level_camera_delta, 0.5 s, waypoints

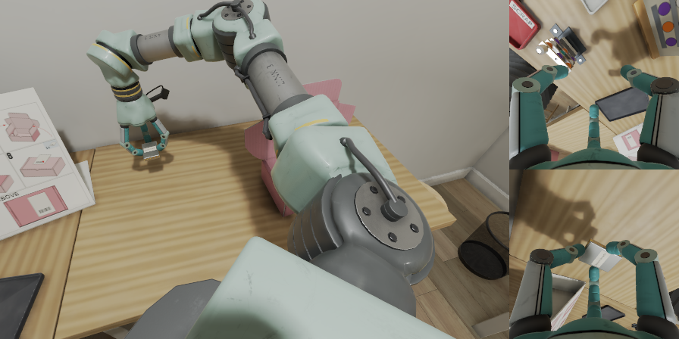R -285 445 517, -1 100 0, 39 1 -92, 39, tips 0 -24 145, 25 14 146, -25 15 146. L -478 402 -99, 0 100 1, -99 1 -17, 86, tips 0 51 147, 43 -25 147, -44 -26 147. Base. Head -60 46. Camera 1343, 0 72 69, 100 0 0

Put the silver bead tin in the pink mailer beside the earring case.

R667489396499567500485t500507497i482495493m519494493 L500500500500500500501i500500500m500500500 B500500500
